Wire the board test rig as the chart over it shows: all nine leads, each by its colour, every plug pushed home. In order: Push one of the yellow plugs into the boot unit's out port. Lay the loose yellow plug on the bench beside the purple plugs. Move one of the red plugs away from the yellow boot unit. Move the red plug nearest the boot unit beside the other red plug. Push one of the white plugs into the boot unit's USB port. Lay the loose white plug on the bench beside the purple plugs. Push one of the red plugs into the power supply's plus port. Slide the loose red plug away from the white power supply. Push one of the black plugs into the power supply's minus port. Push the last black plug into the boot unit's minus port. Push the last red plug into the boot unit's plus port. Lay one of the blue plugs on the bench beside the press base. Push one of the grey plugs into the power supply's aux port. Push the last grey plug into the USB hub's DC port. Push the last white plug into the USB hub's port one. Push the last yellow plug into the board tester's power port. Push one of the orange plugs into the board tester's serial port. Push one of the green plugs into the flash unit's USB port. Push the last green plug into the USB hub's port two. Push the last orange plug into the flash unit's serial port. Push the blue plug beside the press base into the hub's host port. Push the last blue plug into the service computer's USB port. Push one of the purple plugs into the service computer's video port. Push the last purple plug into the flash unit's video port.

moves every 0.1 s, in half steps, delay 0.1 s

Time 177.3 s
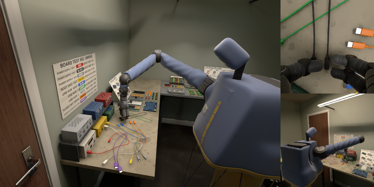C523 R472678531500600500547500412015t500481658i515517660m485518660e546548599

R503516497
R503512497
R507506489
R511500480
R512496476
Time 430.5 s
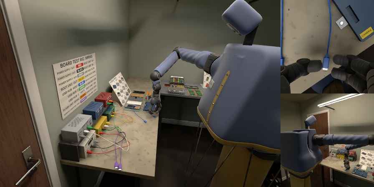C523 R543675551500600500578500563019t500479658i515520660m485519660e601541630

R506520493e505520503
R502518499e506514500
R502520499e506518500
R502518499e504514499
R502516499
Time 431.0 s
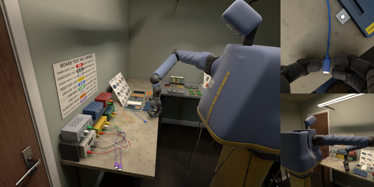C523 R544680550500600500580500560019t500479658i515520660m485519660e599547630

R500512498
R500512498
hold
hold
R502500499m500501501
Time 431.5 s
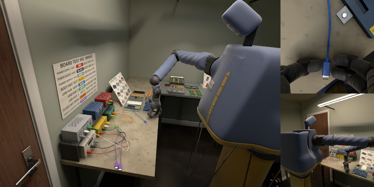C523 R544684550500600500580500560018t500479658i515520660m485519660e598548629

R502498499t500504501i500496501m500497501
Rm500496500
Rt500505500i500495500m500495500
R501498496t500501500i500495500m500495500
Rt500498500i500495500m500501500
Rt500499500i500500499m500499500
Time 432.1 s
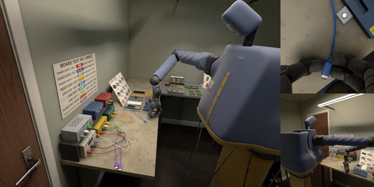C523 R544684550500600500580500560010t500483659i515515660m485516660e598548629

R502498499t500506496i500497497m500495497
Rt500513493i500492495m500490495
Rt500517490i500488493m500487493
Rt500514492m500487493
Rt500514492i500487494m500486493
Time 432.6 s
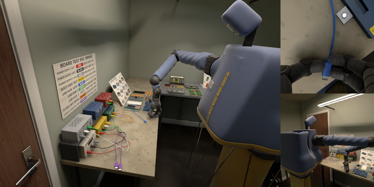C523 R544684550500600500580500560007t500485657i515513659m485515660e598548630

R502488499
R502480499t500514492
R501474496t500515492i500487493m500485492
R501470496
R500468498
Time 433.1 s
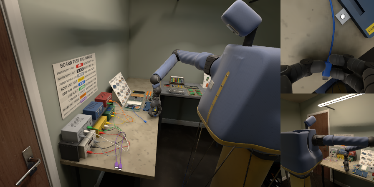C523 R544680550499600500580500560006t500485657i515512660m485515660e599547630

R500468498
R502478499
hold
hold
hold
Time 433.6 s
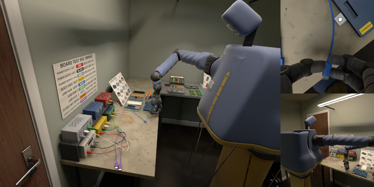C523 R544675550499600500580500560006t500485657i515513660m485515660e602546630

R501520496
R501542496
R500540498
R502526499m500484492e496502499
R504512499t500510494i500491494m500489494
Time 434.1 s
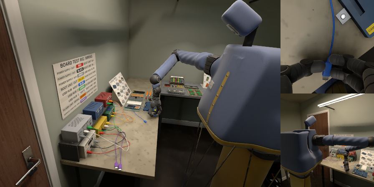C523 R544682550500600500580500560006t500485657i515513660m485515660e598548630

Rt500500499i500501498m500498498
R502498499500500500500t500493501i500507500m500504499
Rt500493502i500508501m500505500
R500498498t500493502i500508501m500505500
Rt500497501i500503500
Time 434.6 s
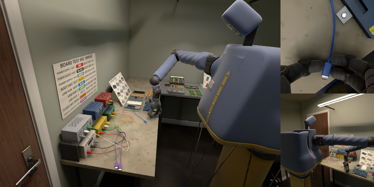C523 R544684550500600500580500560015t500480658i515518660m485518660e598547629

Rt500499500i500501500
R503494497
R503474497m500499500
R500454498m500499500
R500450498t500501500
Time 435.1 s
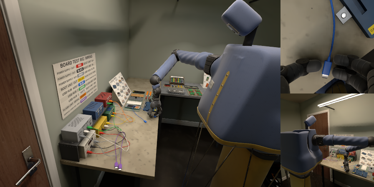C523 R544682550500600500580500560021t500477658i515521660m485521660e599547630

R501458496
R503476497
R500490498
hold
hold
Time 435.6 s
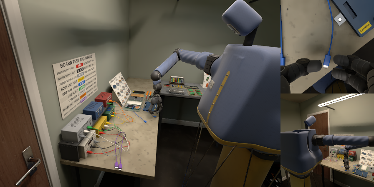C523 R544673550500600500580500560020t500478658i515521660m485520660e602545630

R502500500500514500500
R501500502500524500500t500502499i500499499m500499499
R501498502500518500500t500499500i500500501m500500501
Rt500501500i500499500m500499500
Rt500500501
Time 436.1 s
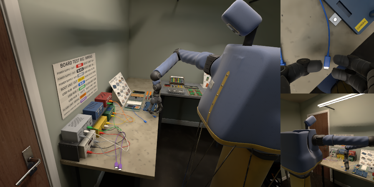C523 R544674551500600500586500551019t500479658i515521659m485520660e602545631

Ri500499500
R501500496
R505512495500506500500
R508524494500512500500
R507528496
R503526497
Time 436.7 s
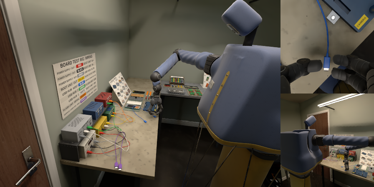C523 R544677551500600500589500545018t500479659i515520660m485520660e601546630

R500520498
R502516499e498498500
R502512499e499498498
R501508496
hold
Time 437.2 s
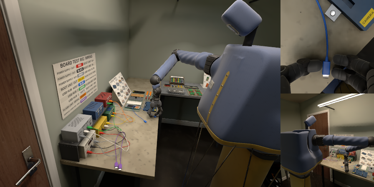C523 R545683551500600500589500545018t500479659i515520660m485519660e598547630

R502498499
hold
hold
R502498499489502493500
R502496500478502488500t500499500
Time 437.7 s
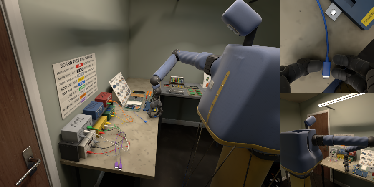C523 R545684551500600500589500545018t500479659i515520660m485519660e598548630

R502496500483500494500
Ri500501501
R500500498
Ri500502501
Rt500505500i500496501m500495500
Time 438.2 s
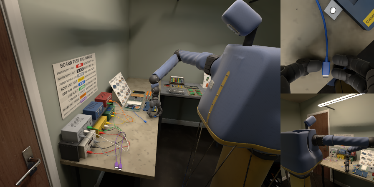C523 R545683551505599489590500545019t500478659i515519659m485519660e604548631

Ri500496501
Rt500505500m500495500
Rt500499500i500496501m500499500
Ri500496501m500501500
Rt500500499i500501501m500499500
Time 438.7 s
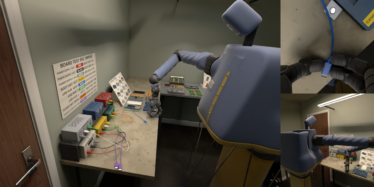C523 R545683551505599489590500544010t500483659i515515659m485515660e604548631

Rt500504499i500500499m500497499
hold
Rt500504499i500499500m500496499
Rm500497499
R502492499
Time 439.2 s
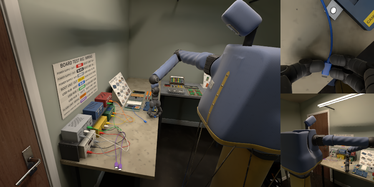C523 R545684551505599489590500544009t500483658i515514658m485515660e604548631

R502484499
R503476497506500501500m500496499
R501472494518500509500t500503498i500498499m500496498
R501468494520500509500t500504498
R501466494511500505500t500505498i500497499m500495498
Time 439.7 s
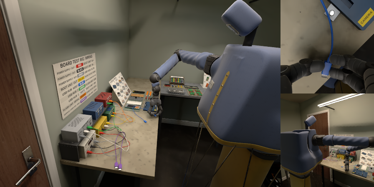C523 R545680551504600493590500544008t500483659i515514659m485514660e603547631

R503474497t500505497
R502488499i500496499m500494498
Rt500506496m500494497
Rt500507496i500496498m500493497
Ri500495498
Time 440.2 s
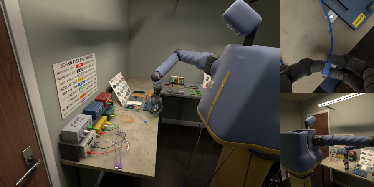C523 R545675550500600500590500544008t500484659i515513660m485514660e602546631

R497482487500504500500t500508496
R487456468500510500500
R478434449502518499500t500509495i500494497m500492496
R473422434502526499500e425464479
R466420423502532499500t500510495m500491496e408458471
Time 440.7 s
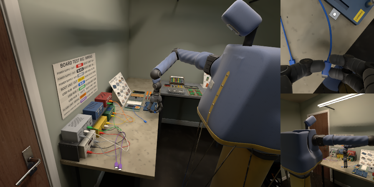C523 R542667544500600500593500537007t500484659i515513660m485514660e595543629

R460428414500538498500t500510494i500493496m500490495e395458459
R455442408501540496500t500511494e383462448
R450454403501542496500i500492496m500489495e376462436
R451464399501546496500e381468431
R451464399500548498500t500512493i500491495m500488494e394472428
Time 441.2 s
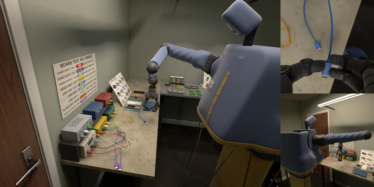C523 R530649521502600502600498501006t500485659i515512660m485514660e563531615

R451464399500550498500e405474429
R451464401499552498500e417478430
R449464400499552498500t500513492i500490495m500487494e424456425
R450468403499550498500e432432419
R445468406499550498500t500514491i500489494m500486493e441428415
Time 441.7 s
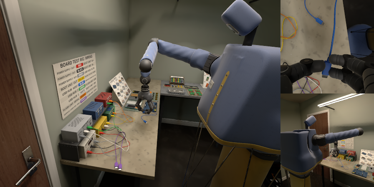C523 R516640494505600501589496454006t500485659i515512660m485514661e534521592

R434472411499550498500e448458427
R423482419497550497500t500516490i500488493m500485492e455492439
R415490427497550497500e459508449
R410494432498550500500e458516444
R408494431498548500500e460518445
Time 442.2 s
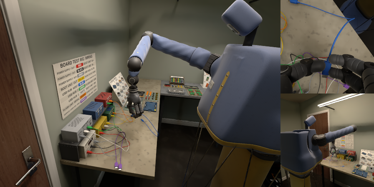C523 R496635470508600497557493418006t500485659i515512660m485514661e518511570

R407496433498544500500t500517489i500487492m500484491e463520450
R405504445498540501500e466524448
R398512462498538501500e471528458
R394524486498534501500e477536469
R396530503498528501500e481538477
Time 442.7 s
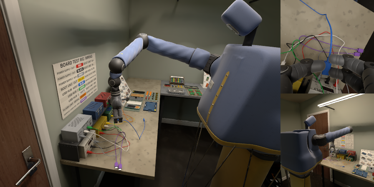C523 R468636454508599493518491402006t500485659i515512660m485514661e507515553

R401530510500522502500e482534475
R412524513499516504500e485528478
R432516510e487516476
R457510508e490514481
R482504506
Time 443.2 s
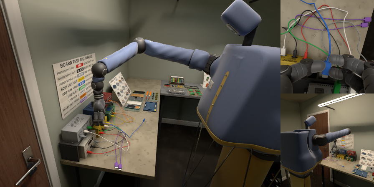C523 R442643456507599490499490401006t500485659i515512660m485514661e502522545

R498500501
hold
hold
R489500501502502500500
R477502502502506500500
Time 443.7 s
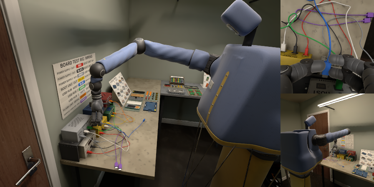C523 R439644457506599490500490401006t500485659i515512660m485514661e502523545

R475502502
R479502501
R485504500
R491504502
R494502500
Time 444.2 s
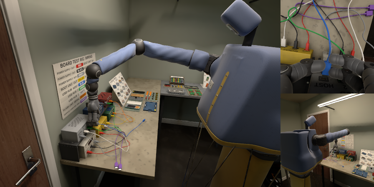C523 R433646458506599490497491400006t500485659i515512660m485514661e500524541

R494502499
R496500499
R496498499
R496498499
R497496497
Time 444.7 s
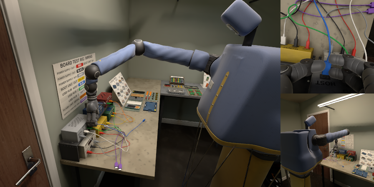C523 R431647458505599490497491400006t500485659i515512660m485514661e500525540

R499496498
hold
hold
R496496499500500506500
R492494500501500513500
R492494500500500510500
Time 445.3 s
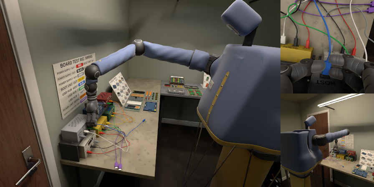C523 R431647458504599491497491400006t500485659i515512660m485514661e500525541

R490492500500500508500
hold
R492492500
hold
hold
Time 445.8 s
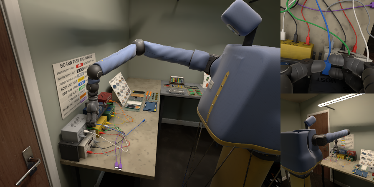C523 R430647459498600491498491400006t500485659i515512660m485514661e501525543

R500494498
R503496497
R505496497
hold
Rt500516489i500488493m500484491
Rt500518488i500487492m500483491
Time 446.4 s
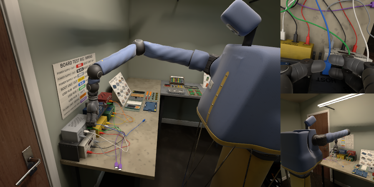C523 R430647459498600491498490400006t500485659i515512660m485514661e501525544

hold
R502496499
R500496498
Rt500512492i500492495m500489493
Rt500502497i500501498m500499497
Rt500494500i500508500m500505499
Rt500493500i500509500m500506499
R500496498t500493500m500506499
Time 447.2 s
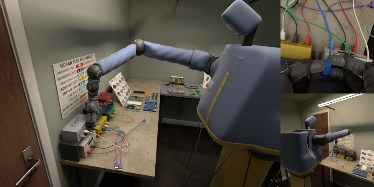C523 R430647459498600491498491400009t500484658i515514659m485515660e501525543

Rt500497500i500503501m500505500
hold
R503496497t500501500m500503501
R505486497m500502501
R511474497502504499500m500501501e501484496
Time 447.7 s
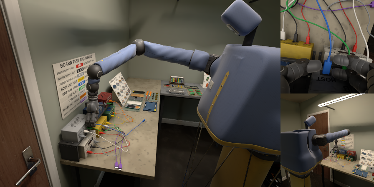C523 R429647459498600491498491400021t500478659i515521660m485521660e501525543

R524462494509514496500m500499500
R534456488518524494500m500498500
R525472492516518496500
R510490494m500498500
hold
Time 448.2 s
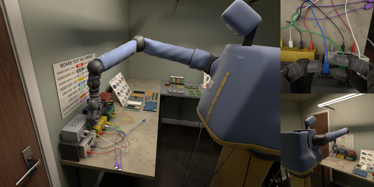C523 R434639457499600499486499401020t500478659i515521660m485521660e500519539

hold
R534496494
R570496485e510478517
R595496483500504500500e514464518
R609496484500508500500e515478524
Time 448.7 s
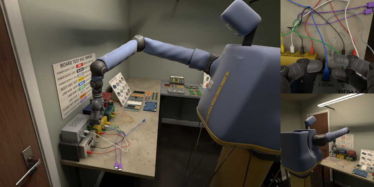C523 R440639457500600500485500401020t500478659i515520660m485520660e501516541

R612500499500520500500e516504541
R605506518499534498500e521516557
R588520551499546498500
R571530578499552498500
R565538586499556498500
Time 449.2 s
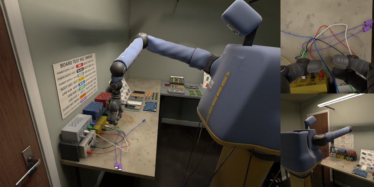C523 R470641461499600500461500408020t500478659i515520660m485520660e508515554

R563540586500560498500e545540585
R563542584500564498500e548536580
R561540584500566498500e556540588
R561540585500566498500e561542585
R563542586500566498500e566540583
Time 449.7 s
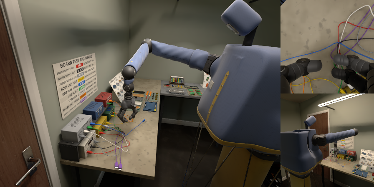C523 R487652485500600500416499446020t500478659i515520660m485520660e521526579

R563542586500564500500e572536582
R563540586500560500500
R561540585500556498500
R560540583500552498500
R557536576502544500500e588544568
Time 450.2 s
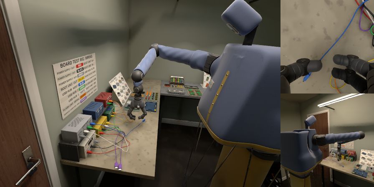C523 R504665510500600499400500503020t500478659i515520660m485520660e542536601

R549532566502534500500e579536555
R540524553502524500500
R530516538502514500500
R518510519500506500500
R505502503500502500500
